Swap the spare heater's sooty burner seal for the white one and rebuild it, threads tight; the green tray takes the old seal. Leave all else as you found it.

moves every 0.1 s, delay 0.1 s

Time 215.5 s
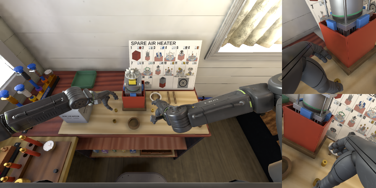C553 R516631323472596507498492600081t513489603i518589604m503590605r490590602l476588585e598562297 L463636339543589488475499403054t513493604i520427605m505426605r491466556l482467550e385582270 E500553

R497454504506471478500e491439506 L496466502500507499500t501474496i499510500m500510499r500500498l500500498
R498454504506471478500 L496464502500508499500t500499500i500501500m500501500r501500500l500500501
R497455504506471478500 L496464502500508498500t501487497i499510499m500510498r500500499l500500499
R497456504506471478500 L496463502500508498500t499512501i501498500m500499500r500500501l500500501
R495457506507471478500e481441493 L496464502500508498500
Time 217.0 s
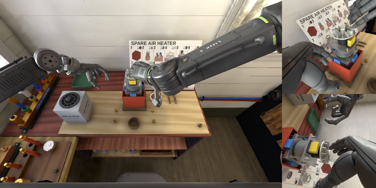C553 R501589342517573566406492534081t513489603i518589604m503590605r490590602l476588585e578515299 L458598341542587475449500414044t512489604i520432605m505433605r492466555l482467550e382567273 E500553

R476483526527476490500e489506507 L499482500500504499500
R479490523524479491500 L500484500500503500500
R483499518519483493500 L500486501500503500500
R489509512513489495500 L500488500500503500500
R495515506 L500490500
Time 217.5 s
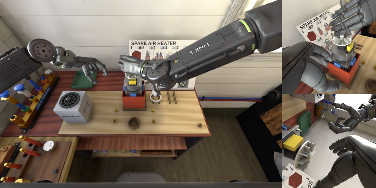C553 R492584352502546589400498503081t513489603i518589604m503590605r490590602l476588585e574518302 L457591342542587473445501417044t512489604i520432605m505433605r492466555l482467550e382565275 E500553

R499514501 L500492499
L500495499500501500500
hold
L501498499
hold
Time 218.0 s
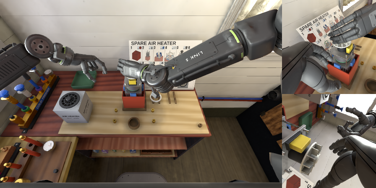C553 R490589353500542591400500500081t513489603i518589604m503590605r490590602l476588585e573523305 L457589342541587472443501418044t512489604i520432605m505433605r492466555l482467550e382565275 E500553

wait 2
R501501499
R500512499e503518506
R499523500500499500500e504530509
R500531500
R501533500
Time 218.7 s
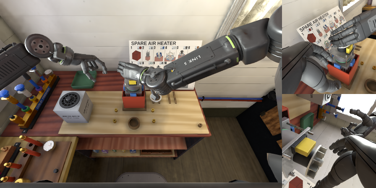C553 R490593354499542591400500499081t513489603i518589604m503590605r490590602l476588585e574527306 L457589342541587472443501418044t512489604i520432605m505433605r492466555l482467550e382565276 E500553

R501528499
R501523498
R500514498e502517503
R501507498
hold
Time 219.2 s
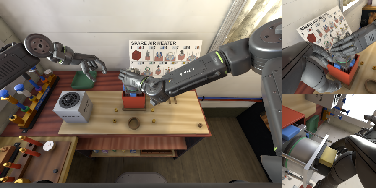C553 R490603354499542591400500499081t513489603i518589604m503590605r490590602l476588585e574538309 L457589342541587472443501418044t512489604i520432605m505433605r492466555l482467550e382565276 E500553

hold
hold
Rt501505502i500493502m500493500r499502499l499501499
Rt503519501i500485502m500481500
Rt504530502i501478503m500478500
Rt504529500i501479501m500481500r500501500l500500501
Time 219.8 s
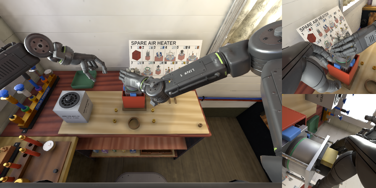C553 R490603353499542591400500499075t514495605i518582605m503582605r489592602l476588585e574539309 L457589342541587472443501418044t512489604i520432605m505433605r492466555l482467550e382565276 E500553

Ri500483500l501499501
Rt502513499i499483499l501500501
Rt502518497i499484498
Rt503524494i499484498m500497499
Rt503530491m501496499
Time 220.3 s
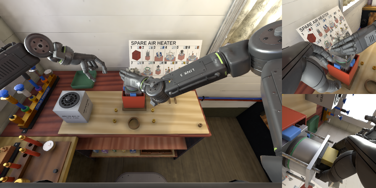C553 R490603353499542591400500499035t517516606i518563607m503564606r489593601l476589585e574539309 L457589342541587472443501418044t512489604i520432605m505433605r492466555l482467550e382565276 E500553

Rt503530491
Rt502531491m501495499l499502499
Rm500494498
hold
hold
R499493499
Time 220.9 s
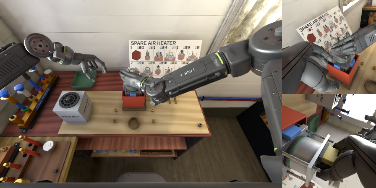C553 R490603353499542591400500499034t517519606i518565608m504565605r489593602l476589585e574539309 L457589342541587472443500418044t512489604i520432605m505433605r492466555l482467550e382565276 E500553

R499486499
R499477499
R499470499
R499466499
R499465499e502471492
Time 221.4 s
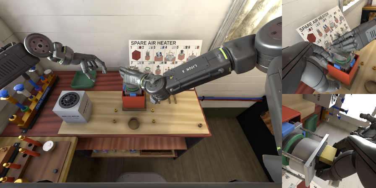C553 R490598353499542591400500499033t518519606i519565608m504564605r489593602l476589585e575535307 L457589342541587472443500418044t512489604i520432605m505433605r492466555l482467550e382565275 E500553

R500467499
R501470498
R502478498
hold
hold
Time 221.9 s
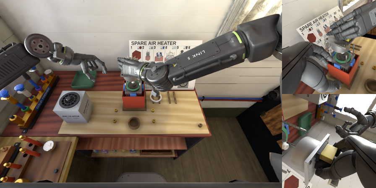C553 R490586353499542591400500499033t520520606i518566608m504565605r489593602l476589585e576525304 L457589342541587472443501418044t512489604i520432605m505433605r492466555l482467550e382565275 E500553

hold
hold
R516498496499497499500
R532498492499494499500
R550498489498491498500
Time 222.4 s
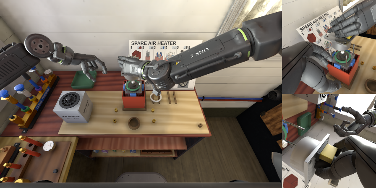C553 R492585353498543590400501497033t520520606i518567608m504565605r489593602l476589585e577524303 L457589342541586472443501418044t512489604i520432605m505433605r492466555l482467550e383565275 E500553

R560499487498488497500e561503466 L504499499500499501500
R566501486497487496500e564504458 L509500501501496503500
R566504485497487496500e561510454 L516502504502491507500
R563514484497489497500e556520455 L523503507504487510500
R559525483498491498500 L528503509505485512500
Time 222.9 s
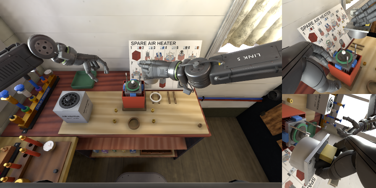C553 R515586348485546588402505481033t520520606i518567608m504565605r489593602l476589585e601526290 L459590343539589475448499415044t512489604i520432605m505433605r492466555l482467550e383564276 E500553

R551537483 L530503510505484513500
R544546483 L531503510505483513500
R538552482 L531503510506483513500
R535554482 L530503510506483513500
R533553483 L529504509506483513500e532492533
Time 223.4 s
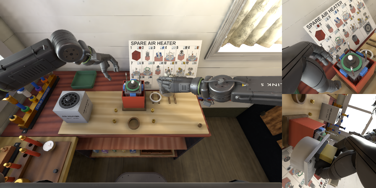C553 R534603342480547586403505475033t520520606i518567608m504565605r489593602l476589585e618543275 L471592348526596488468497405044t512489604i520432605m505433605r492466555l482467550e389563286 E500553

R531551484 L527505508505484512500e532487531
R530550485 L526506507504488509500e530484527
R528549485 L524509507503492506500e525486521
R523547487 L522511506e522487517
R516544490 L519512505e518489513
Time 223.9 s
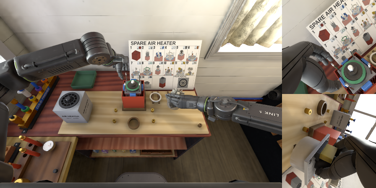C553 R545623336480547586403505475033t520521606i518567608m504565605r489593602l476589585e623564261 L481595352514599497486499401044t512489604i520432605m505433605r492466555l482467550e401559298 E500553

R509538494 L516511504e514492510
R504532496 L514510503e514496509
R501525498 L512509502
R500518498 L510507502
R500511498 L507505501
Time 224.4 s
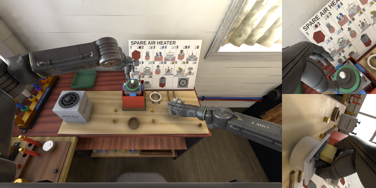C553 R549637335480547586403505475033t520521606i518567608m504565605r489593602l476589585e622577254 L488599354514599498487500401044t512489604i520432605m505433605r492466555l482467550e407555302 E500553

R499506498
L501501499
R499500498500500499500
hold
hold
